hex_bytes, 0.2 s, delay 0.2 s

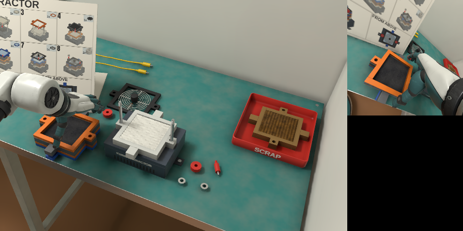R -216 680 663, 0 100 0, 41 0 91, 96, tips 15 -26 114, 21 120 115, 4 120 116, -12 121 112, -28 116 93. Base. Camera 733, 4 69 73, 100 -6 0

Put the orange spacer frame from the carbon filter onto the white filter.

8018058268008008000008078268197FF7A78337FF7B682A7FF7B483380A7B683F800800800
